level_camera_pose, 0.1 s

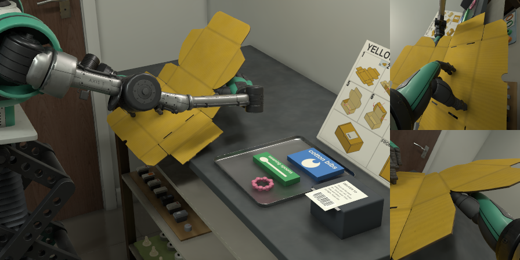R 69 810 1776, -21 80 56, -10 -58 81, 39, tips 54 89 71, 26 138 103, 4 147 109, -16 140 103, -37 121 88. L -178 842 1798, 42 88 20, -85 31 42, 91, tips 15 8 124, 24 -100 125, 6 -97 124, -10 -41 64, -21 -40 59. Base. Camera 1679, -2 45 89, 100 3 0
R517703694479580556490442581039t500500500i500500500m500500500r500500500l500500500 L456711700542588520415531542091t500500500i500500500m500500500r500500500l500500500 B500500500

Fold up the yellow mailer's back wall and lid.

R518702694479580556490442581042t506496497i500501500 L456714701525596513410517540090t500497501m500498502r500500499
